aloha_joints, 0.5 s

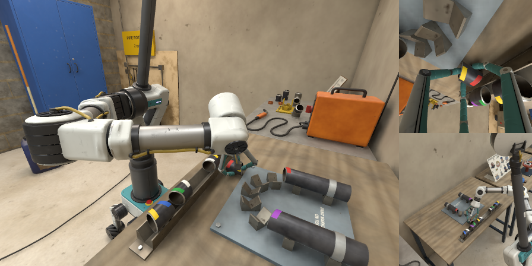R joints 117 45 -97 89 -56 70 33, 620 -27 27, -6 55 -83, -99 -12 0, 38, tips 0 -17 196, 28 9 199, -28 9 198. Torso joints 147. Camera 830 -554 392, -54 74 -39, 80 60 2
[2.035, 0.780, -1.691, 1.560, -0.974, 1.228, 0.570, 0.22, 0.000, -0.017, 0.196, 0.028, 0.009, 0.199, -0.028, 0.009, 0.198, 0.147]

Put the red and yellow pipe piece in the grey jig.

[2.090, 0.778, -1.678, 1.566, -0.970, 1.252, 0.655, 0.13, 0.000, -0.016, 0.196, 0.009, 0.005, 0.194, -0.009, 0.005, 0.194, 0.147]
